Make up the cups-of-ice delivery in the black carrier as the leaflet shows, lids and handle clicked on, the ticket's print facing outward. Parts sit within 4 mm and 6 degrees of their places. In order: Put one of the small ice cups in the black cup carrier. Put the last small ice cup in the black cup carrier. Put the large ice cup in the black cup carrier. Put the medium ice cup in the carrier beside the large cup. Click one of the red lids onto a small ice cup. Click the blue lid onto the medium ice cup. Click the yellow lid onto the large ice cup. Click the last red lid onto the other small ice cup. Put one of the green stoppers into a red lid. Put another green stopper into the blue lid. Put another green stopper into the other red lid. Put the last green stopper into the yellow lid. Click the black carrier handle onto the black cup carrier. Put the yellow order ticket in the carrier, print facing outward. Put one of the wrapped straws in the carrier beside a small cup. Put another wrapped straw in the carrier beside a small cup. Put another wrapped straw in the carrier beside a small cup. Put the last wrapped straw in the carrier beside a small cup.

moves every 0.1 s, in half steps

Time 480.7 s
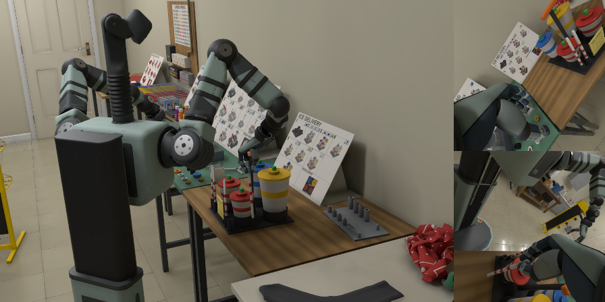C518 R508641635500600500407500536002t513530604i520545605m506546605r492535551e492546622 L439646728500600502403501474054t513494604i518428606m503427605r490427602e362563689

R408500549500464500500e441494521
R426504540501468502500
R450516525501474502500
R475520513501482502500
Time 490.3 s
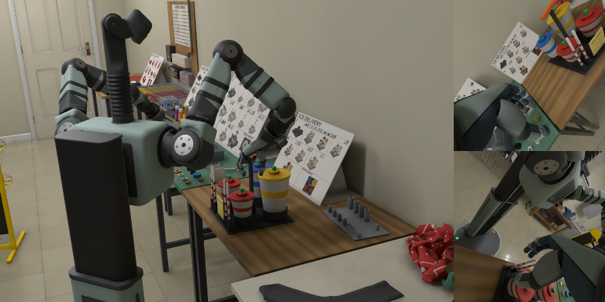C518 R513641625496600502400496509040t513513604i520565605m505566605r492534555e498547619 L439646728500600502403501474054t513494604i518428606m503427605r490427602e362563689

hold
hold
hold
hold
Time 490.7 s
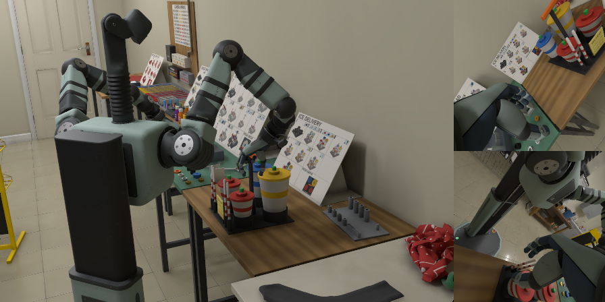C518 R513641625496600502400496509040t513513604i520565605m505566605r492534555e498547619 L439646728500600502403501474054t513494604i518428606m503427605r490427602e362563689

hold
hold
hold
hold
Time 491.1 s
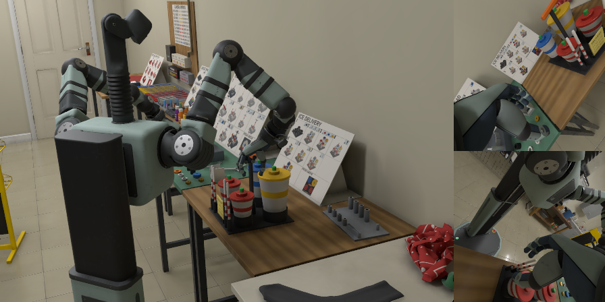C518 R513641625496600502400496509040t513513604i520565605m505566605r492534555e498547619 L439646728500600502403501474054t513494604i518428606m503427605r490427602e362563689

done
